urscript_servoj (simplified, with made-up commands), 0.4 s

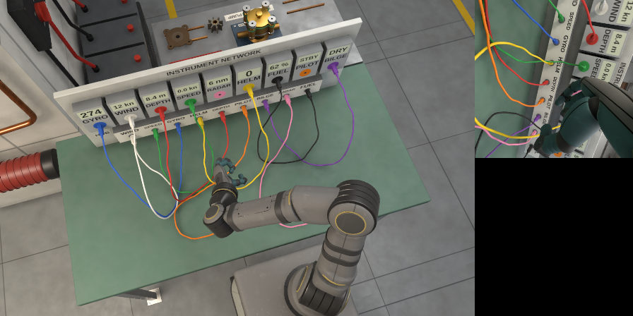R joints 42 31 90 135 77 -79 -118, 425 97 156, 32 -73 -61, 92 39 1, 22, tips 14 16 90, 14 64 91, 5 37 62. Torso joints 579. Base. Camera 67 196 1181, 35 -10 -93, -29 -96 -1
servoj([0.7358, 0.5390, 1.5743, 2.3553, 1.3518, -1.3782, -2.0598])
rq_move(187)
set_thumb([0.014, 0.016, 0.090])
set_index([0.014, 0.064, 0.091])
set_middle([0.005, 0.037, 0.062])
set_torso([0.579])
set_base([0.000, 0.000, 0.0000])

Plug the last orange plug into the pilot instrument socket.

servoj([0.3413, 0.6028, 1.4642, 2.3244, 1.6160, -1.5200, -1.8930])
set_index([0.014, 0.063, 0.091])
set_base([0.000, 0.000, 0.0001])
